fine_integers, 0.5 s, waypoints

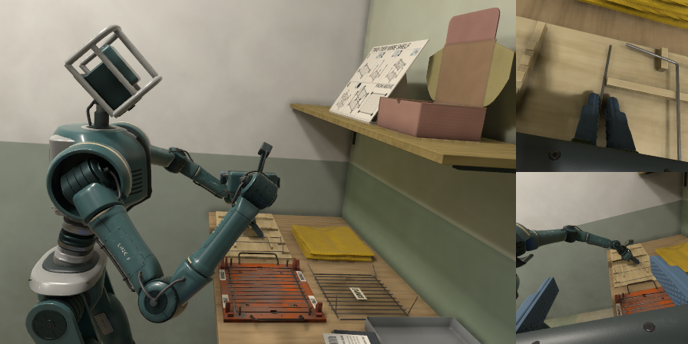R 417 -148 442, -1 100 -9, 100 1 0, 110. L 583 549 27, 63 -1 -77, -2 -100 -1, 10. Base. Camera 285 -1214 691, 14 97 -21, 99 -13 9
41716,-14769,44160,-12691,-12824,-11493,11000,58305,54939,2651,29556,-378,10578,1043,0,0,0

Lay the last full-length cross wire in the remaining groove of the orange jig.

41718,-14771,44158,-12690,-12823,-11492,11000,58299,55198,3564,29563,-376,10574,0,0,23,0
